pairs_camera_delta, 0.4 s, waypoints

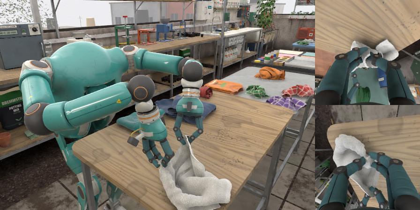R 13 169 667, 23 90 37, -71 -10 69, 1, tips 0 -9 144, 12 10 145, -12 9 145. L 100 122 760, -8 100 0, 98 8 -20, 0, tips 0 5 142, 12 -6 145, -12 -8 145. Base. Camera 1317, -1 -92 -39

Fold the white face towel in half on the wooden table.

R: position x=-18 y=-61 z=-2 rotation rx=+0.8 ry=+1.3 rz=+0.2 grip=-1 thumb thumb_x=+0 thumb_y=+8 thumb_z=-3 index index_x=+0 index_y=-6 index_z=-2 middle middle_x=+0 middle_y=-7 middle_z=-2 | L: position x=+9 y=-65 z=+18 rotation rx=+6.6 ry=-7.8 rz=-3.5 thumb thumb_x=+0 thumb_y=-17 thumb_z=-9 index index_x=+0 index_y=+14 index_z=-7 middle middle_x=+0 middle_y=+16 middle_z=-8 | base forward=+0 left=+0 turn_left=+0.0
